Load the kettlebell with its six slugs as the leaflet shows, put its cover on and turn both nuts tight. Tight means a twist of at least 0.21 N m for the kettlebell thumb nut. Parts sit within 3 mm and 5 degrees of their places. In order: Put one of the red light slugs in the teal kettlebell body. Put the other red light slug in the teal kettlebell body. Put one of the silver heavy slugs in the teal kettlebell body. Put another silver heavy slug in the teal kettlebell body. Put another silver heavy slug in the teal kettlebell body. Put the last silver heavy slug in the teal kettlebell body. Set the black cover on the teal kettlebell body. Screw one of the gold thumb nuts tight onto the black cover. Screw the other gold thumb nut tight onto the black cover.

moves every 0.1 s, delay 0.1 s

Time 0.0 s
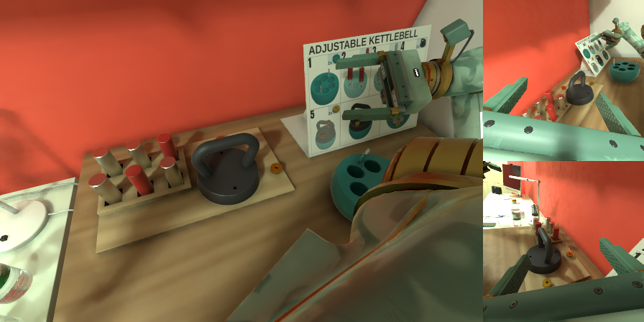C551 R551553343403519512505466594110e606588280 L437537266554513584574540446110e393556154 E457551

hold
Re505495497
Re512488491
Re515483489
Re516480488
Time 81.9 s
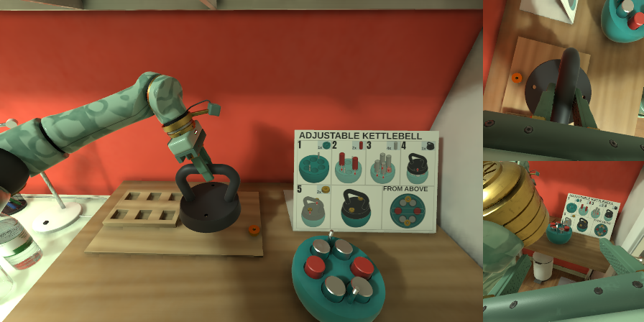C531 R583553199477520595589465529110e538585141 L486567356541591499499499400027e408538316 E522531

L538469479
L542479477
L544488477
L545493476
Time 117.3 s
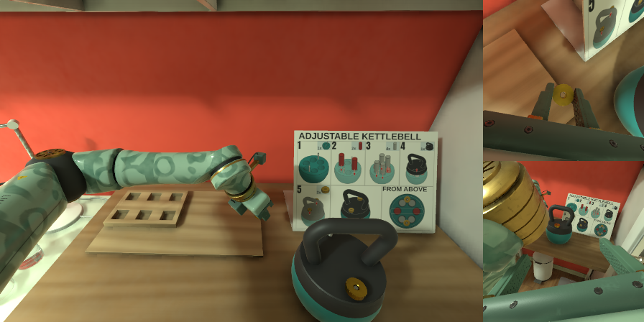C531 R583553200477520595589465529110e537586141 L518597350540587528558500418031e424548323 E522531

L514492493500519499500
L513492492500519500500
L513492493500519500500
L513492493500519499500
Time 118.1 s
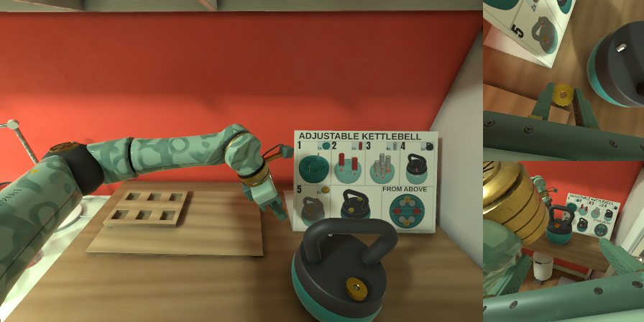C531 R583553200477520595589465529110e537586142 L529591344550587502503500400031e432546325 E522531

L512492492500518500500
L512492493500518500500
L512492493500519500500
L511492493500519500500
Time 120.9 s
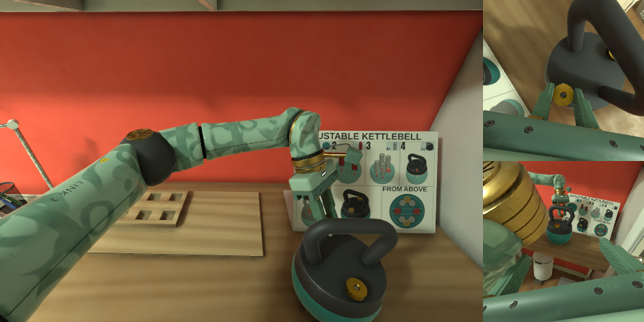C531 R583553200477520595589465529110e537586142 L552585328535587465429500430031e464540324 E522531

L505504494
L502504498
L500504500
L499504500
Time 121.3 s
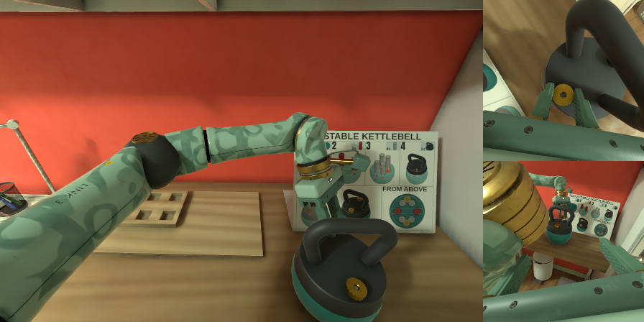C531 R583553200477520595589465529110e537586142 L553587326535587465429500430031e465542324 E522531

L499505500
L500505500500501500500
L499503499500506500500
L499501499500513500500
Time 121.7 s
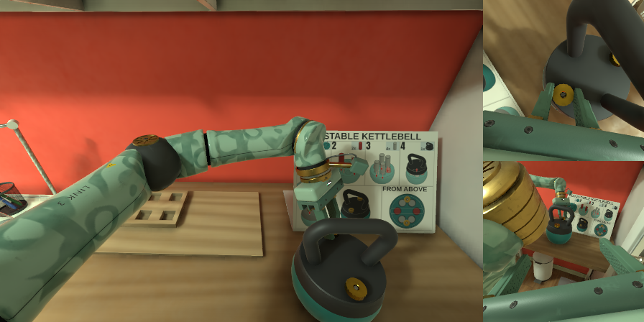C531 R583553200477520595589465529110e537586142 L553589326534587464427500432031e466542324 E522531

L499501499500516500500
L499501499500515500500
L499501499500509500500
hold
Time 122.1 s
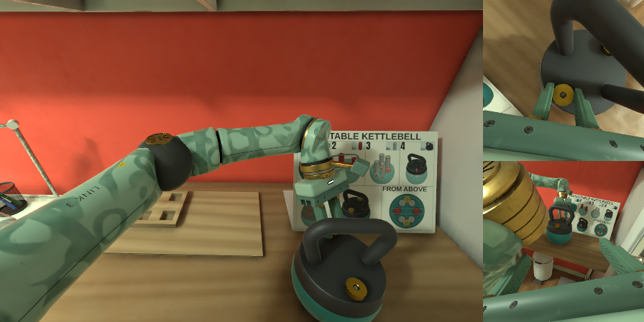C531 R583553200477520595589465529110e537586142 L553589326527587458415501448031e471541322 E522531

L499501499500501500500
hold
hold
L500499500
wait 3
L499500500500500500510
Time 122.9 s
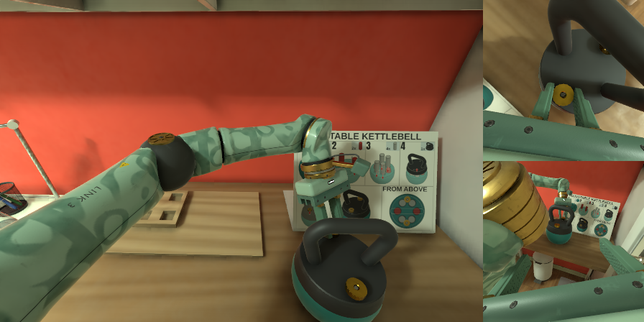C531 R583553200477520595589465529110e537586142 L553589326526587457414500448031e472541322 E522531

L499500500500500500505
L500499500
L502500501
L504501504
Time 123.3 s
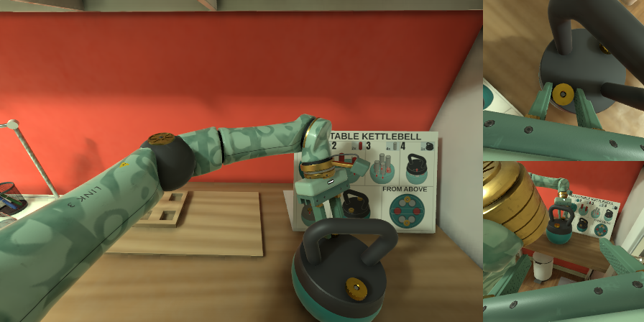C531 R583553200477520595589465529110e537586142 L553589326526587457414500448036e472541321 E522531

L501501508
L496501513500499499500
L491501510
L488501501
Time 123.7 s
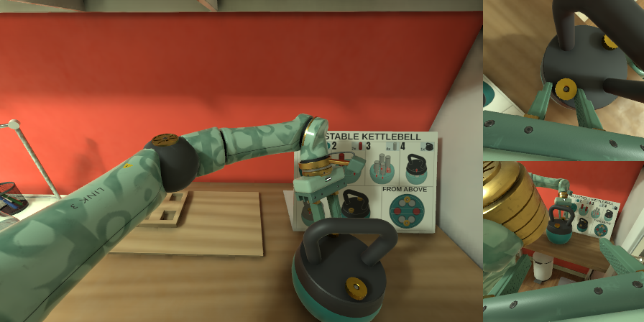C531 R583553200477520595589465529110e537586142 L552589330526586457415500448036e472541322 E522531

L493500491
L502499486
L506499481
L506499480
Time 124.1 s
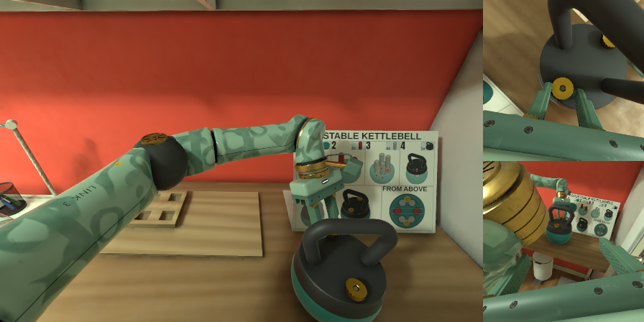C531 R583553200477520595589465529110e537586141 L552589326528586458415501447038e469541322 E522531

L508499488
L510498498
L505498507
L498500513
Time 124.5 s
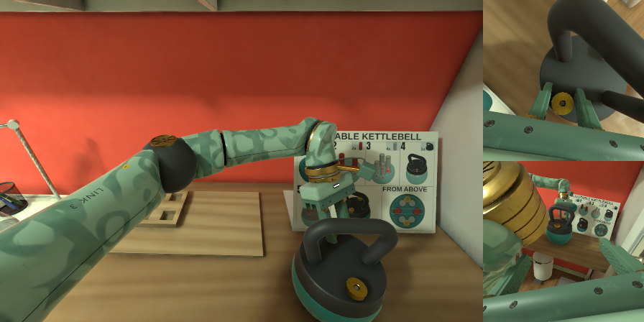C531 R583553200477520595589465529110e537586142 L555589324527586457415500448037e474541321 E522531

L493500518
L492500518501500500500
L491500510
L489500500
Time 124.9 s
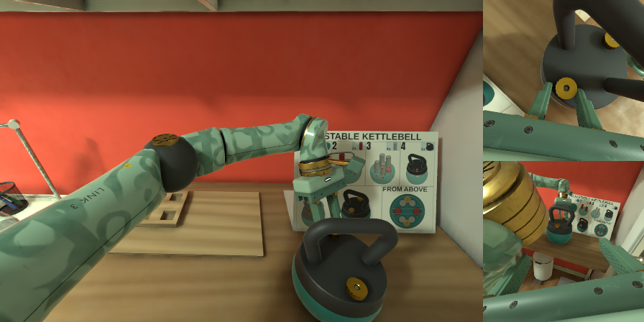C531 R583553200477520595589465529110e537586142 L552589330526586457415500448036e472541322 E522531

L493500491
L501499486
L505499481
L506499480
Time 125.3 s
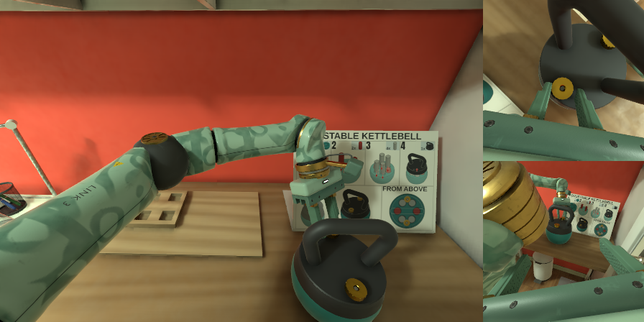C531 R583553200477520595589465529110e537586141 L552589326527587458415501447038e469541322 E522531

L508499488
L510499498
L505499507
L498499513
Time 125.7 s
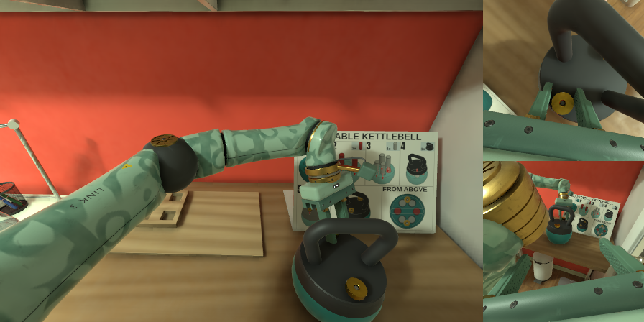C531 R583553200477520595589465529110e537586142 L555589324526586457415500448037e474541321 E522531

L493500517
L493499518
L491499510
L489499500
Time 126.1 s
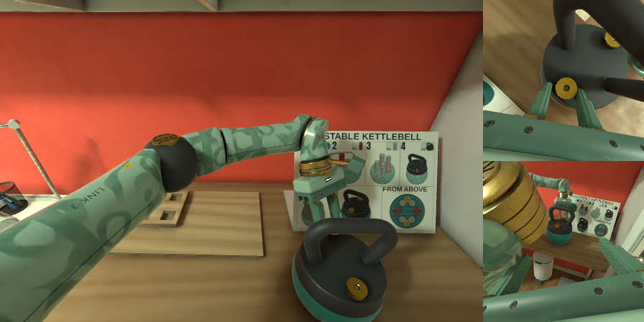C531 R583553200477520595589465529110e537586142 L552589330526586457414500448036e472541322 E522531

L493500491
L501500486
L505500481
L506500480
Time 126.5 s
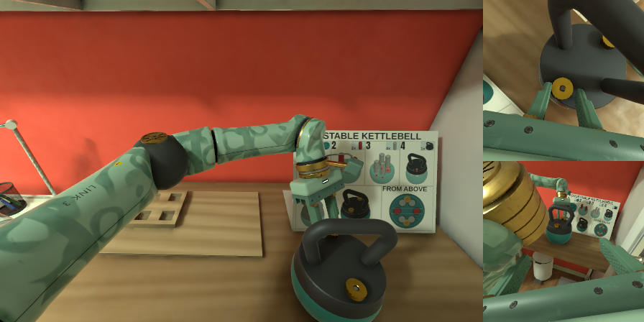C531 R583553200477520595589465529110e537586141 L552589326527587458415501447038e469541322 E522531

L508499488
L510499498
L506499507
L498500512
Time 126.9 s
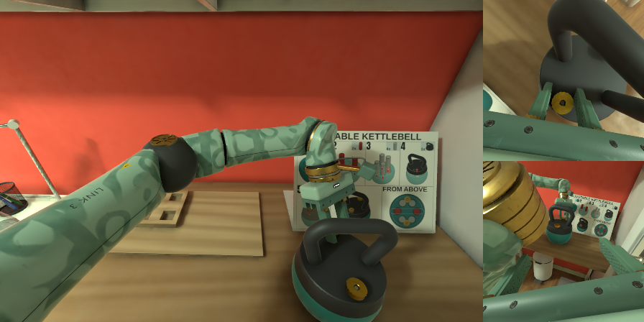C531 R583553200477520595589465529110e538586142 L555589324526586457415500448038e474541321 E522531

L493500517
L492500519
L490500510
L489500500
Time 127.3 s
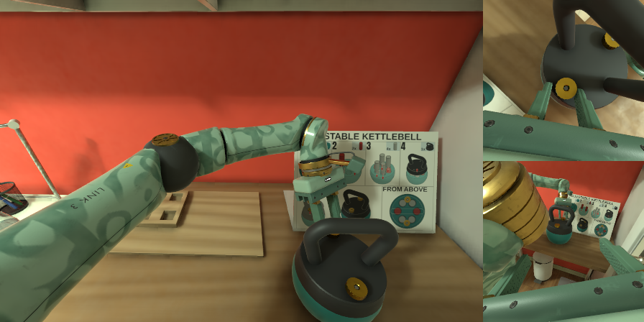C531 R583553200477520595589465529110e537586142 L551589330526586457415500448036e472541322 E522531

L493500491
L501499486
L505499481
L506499480
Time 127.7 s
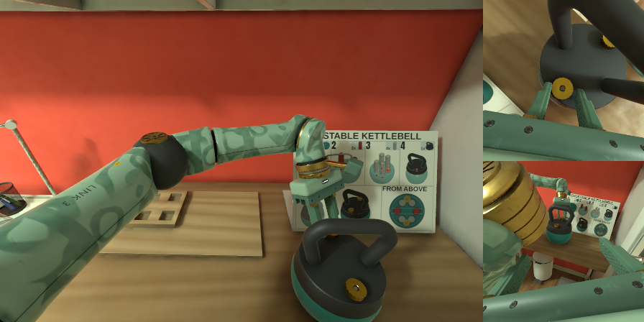C531 R583553200477520595589465529110e537586141 L552589326527587458415501447038e469541322 E522531

L508499488
L510499498
L505499507
L498500512
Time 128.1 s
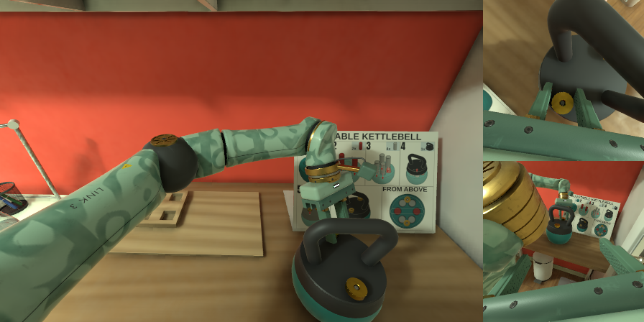C531 R583553200477520595589465529110e537586142 L555589324526586457415500448037e474541321 E522531

L493500517
L492500518
L490500510
L488500500
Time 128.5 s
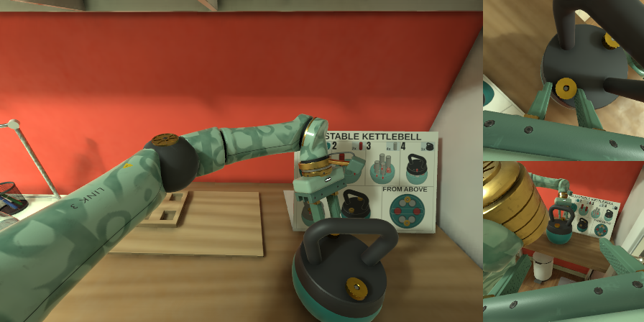C531 R583553200477520595589465529110e537586142 L551589329526586457415500448036e472541322 E522531

L493499491
L502499486
L505499481
L506499480
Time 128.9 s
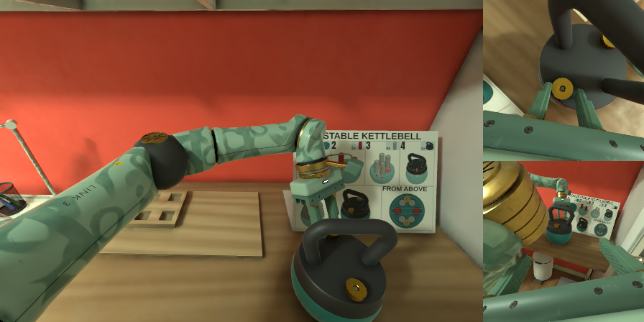C531 R583553200477520595589465529110e537586141 L552589326527587458415501447038e469541322 E522531

L508499488
L510499498
L506499507
L498500512
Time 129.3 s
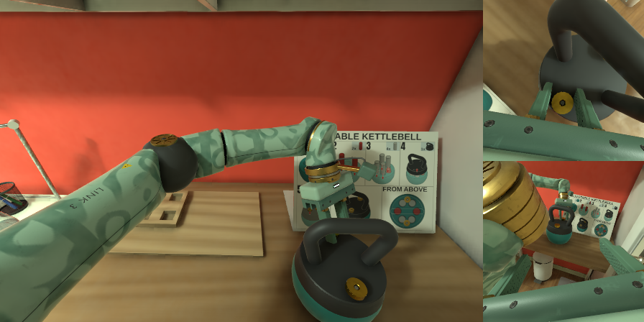C531 R583553200477520595589465529110e538586142 L556589324526586457415500448037e474541321 E522531

L493500517
L492500519
L490500510
L488500500
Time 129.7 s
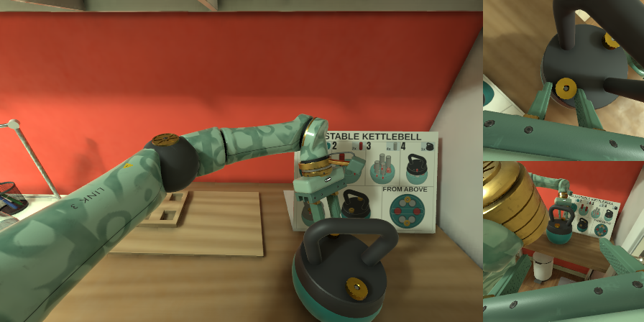C531 R583553200477520595589465529110e537586142 L551589330526586457415500448036e472541322 E522531

L493499491
L501499486
L505499481
L506499480
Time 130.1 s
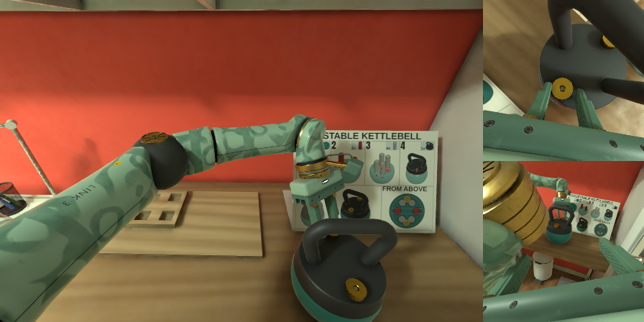C531 R583553200477520595589465529110e537586141 L552589326527587459415501447038e469541322 E522531

L508499487
L510499498
L506499507
L498500513
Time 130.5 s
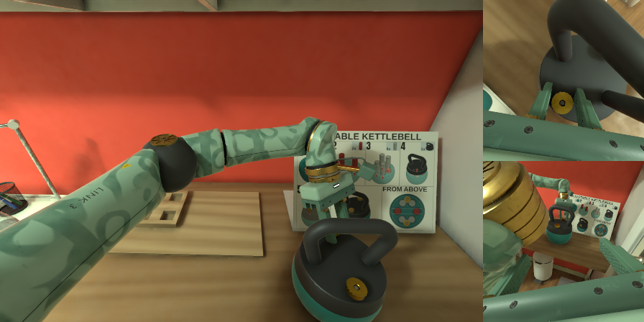C531 R583553200477520595589465529110e538586142 L556589324526586457415500448037e474541321 E522531

L493500518
L492500519
L491500510
L488500500
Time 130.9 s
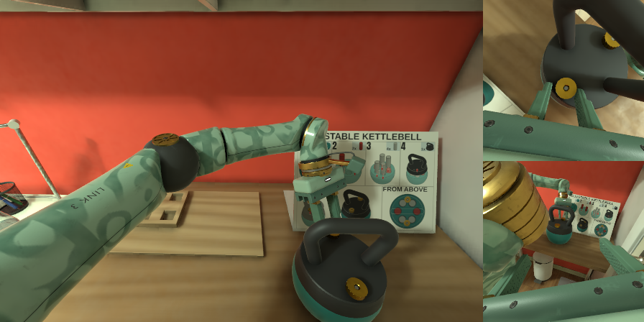C531 R583553200477520595589465529110e537586142 L552589330526586457415500448036e472541322 E522531

L490499496
L495499497
hold
hold
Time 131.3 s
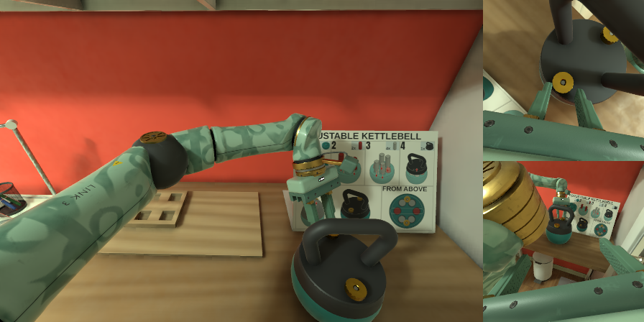C531 R583553200477520595589465529110e537586141 L549589329527587458415501447038e468541323 E522531

L501499490
L504499484
L506499479
L506499480
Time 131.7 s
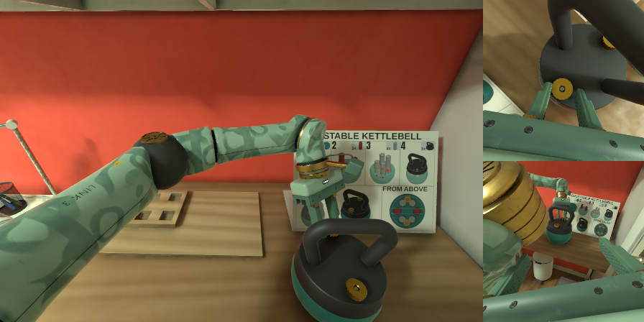C531 R583553200477520595589465529110e537586141 L552589325527587459415502447038e469541322 E522531

L509499489
L510499499
L504499509
L496500514
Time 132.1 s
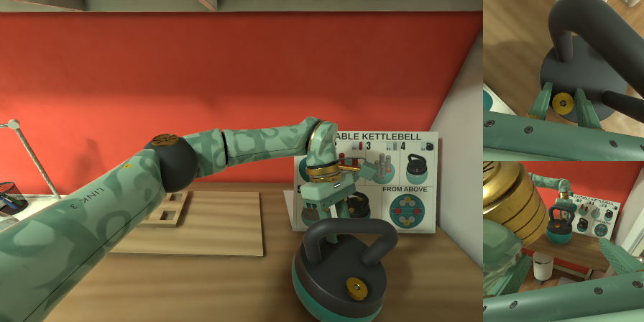C531 R583553200477520595589465529110e537586142 L555589324526586457415500448038e474541321 E522531

L492500519
L492500517
L490500507
L489500498
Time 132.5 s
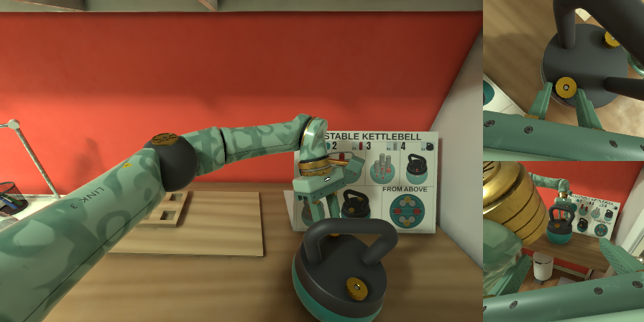C531 R583553200477520595589465529110e537586142 L551589329526586457415500448036e471541322 E522531

L495500490
L503499485
L506499481
L506499481
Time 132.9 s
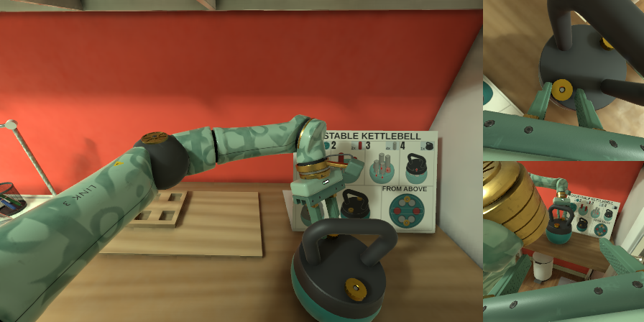C531 R583553200477520595589465529110e537586141 L552589325527587458415501447038e469541322 E522531

L509499490
L510499500
L504499509
L496500514
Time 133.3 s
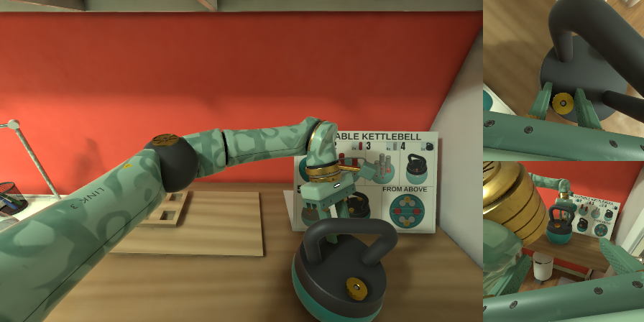C531 R583553200477520595589465529110e537586142 L555589325526586457415500448037e474541321 E522531

L492500518
L492500517
L489500510
L488499500
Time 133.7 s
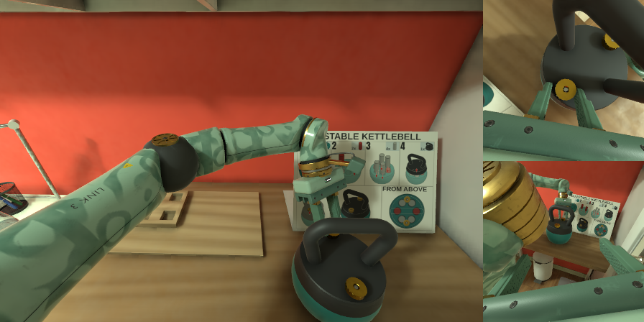C531 R583553200477520595589465529110e537586142 L551589329526586457415500448036e471541322 E522531

L494499491
L502499485
L505500481
L505500482499500501500
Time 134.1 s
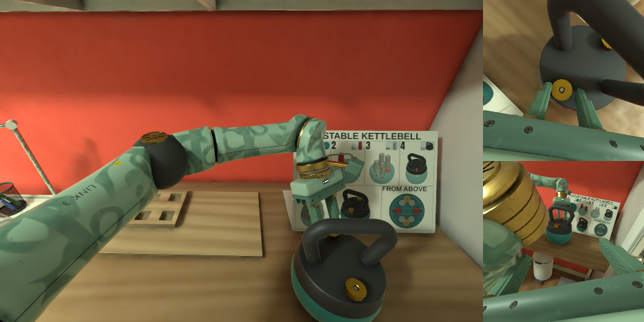C531 R583553200477520595589465529110e537586141 L552589326528587459415502447038e469541322 E522531

L503500492499495501500
L501500502498489501500
L499500505499485500500
L499500504499485500503
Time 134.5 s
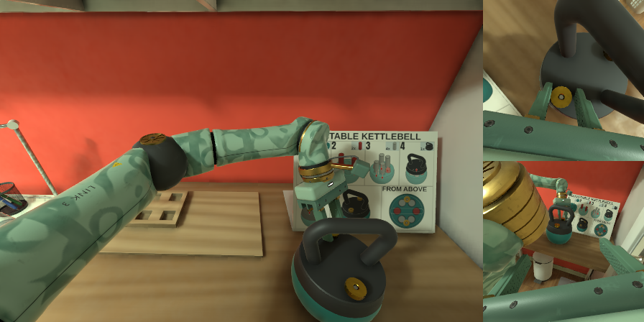C531 R583553200477520595589465529110e537586142 L553589326533587462424501435036e466542324 E522531

L500500501499491500500
hold
hold
L499500499500500500476
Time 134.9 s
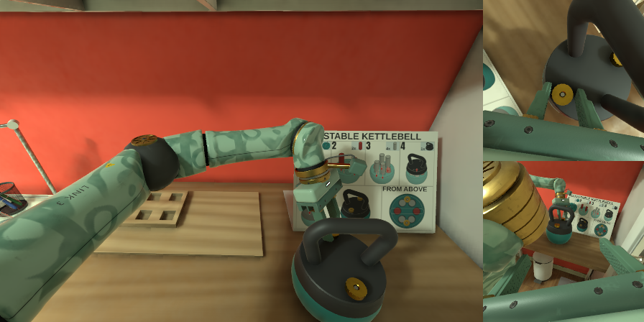C531 R583553200477520595589465529110e537586142 L553589326536586465430500429039e464543324 E522531

hold
hold
L499499499
L499499499500501500500
L499499499500507500500
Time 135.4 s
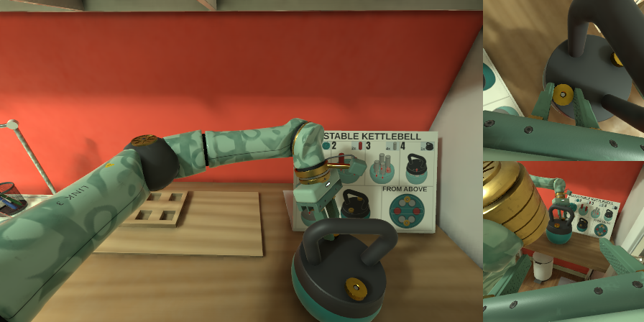C531 R583553200477520595589465529110e537586141 L553589326536586465430501429031e464543324 E522531

L499499499500513500500
L499499499500515500500
L499499498500515500500
L499499498501513500500
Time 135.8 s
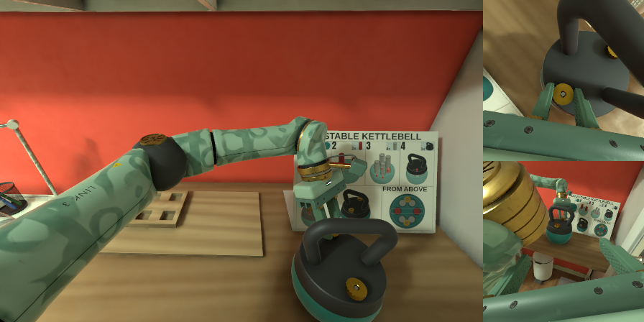C531 R583553200477520595589465529110e537586141 L553589326529586458417500444031e470541322 E522531

L499499498501510500500
L499499498500508500500
L499499498500507500500
hold
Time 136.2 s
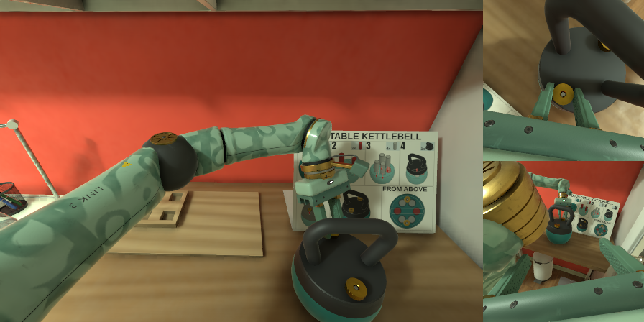C531 R583553200477520595589465529110e537586141 L553589326524586456411501453031e473540321 E522531

hold
L499499499500501500513
hold
hold
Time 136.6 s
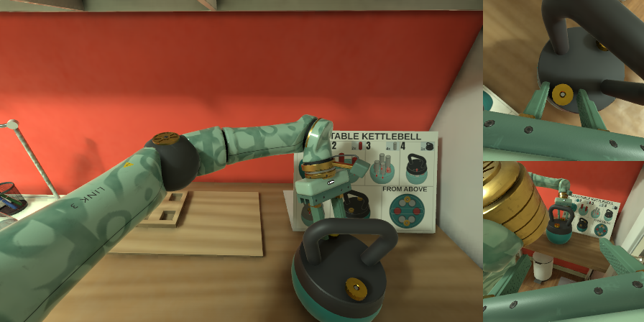C531 R583553200477520595589465529110e537586142 L553589326523586455411501455044e474540321 E522531

L500500500
hold
L499496501500497500500
L497492502500494500500
L495488505500490500500
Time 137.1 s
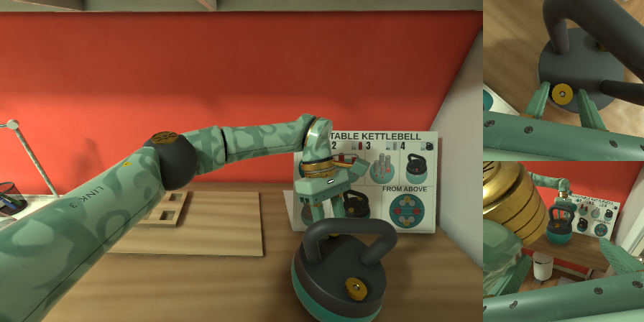C531 R583553200477520595589465529110e537586142 L552587326525586456413501451044e472540322 E522531

L493484507500486500500
L491481508500484500500
L489480508500484500526
L481478508500484500500
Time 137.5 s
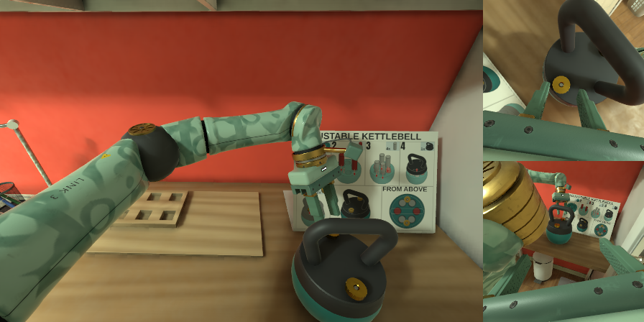C531 R583553200477520595589465529110e537586142 L549580330534587463426500433062e462537324 E522531

L473475508500483500500
L467474508500483500500
L464474508499484500500
L464475508499485500500
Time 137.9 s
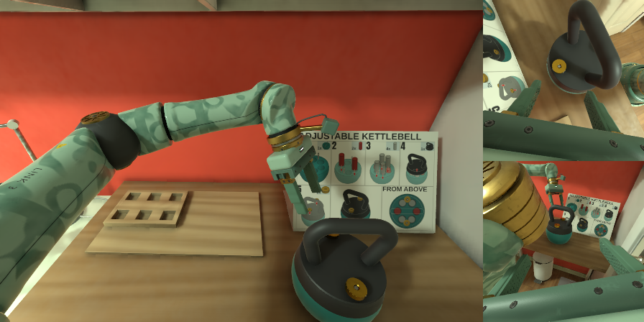C531 R583553200477520595589465529110e538586142 L535569333543586473446501416070e444532326 E522531

L468478508500487500500
L476483506500490500500
L483489503499493501500
L492494502
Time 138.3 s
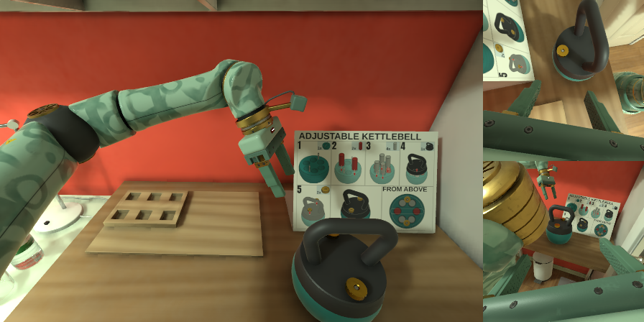C531 R583553200477520595589465529110e538586142 L524562336546586481460501408070e432530324 E522531

L498498500
L500500500500500500500
hold
hold
hold
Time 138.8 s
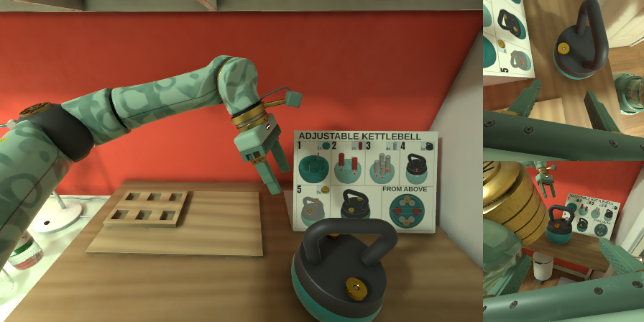C531 R583553200477520595589465529110e537586142 L524561336546586481461500408070e431529324 E522531

hold
hold
hold
hold
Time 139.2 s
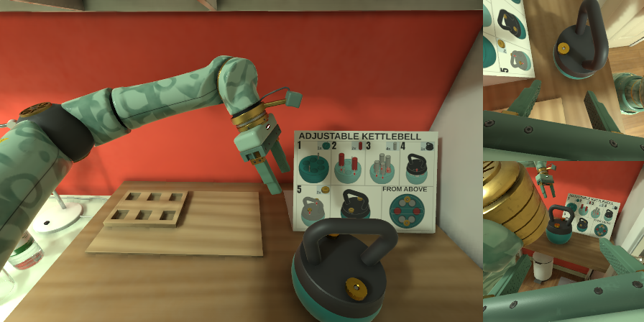C531 R583553200477520595589465529110e537586142 L524561336546586481461500408070e431529324 E522531

hold
hold
hold
hold
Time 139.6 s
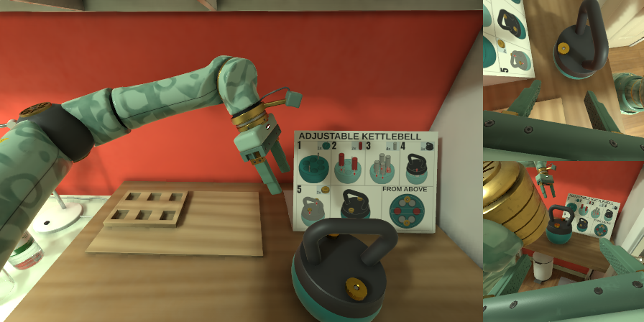C531 R583553200477520595589465529110e537586142 L524561336546586481461500408070e431529324 E522531

done
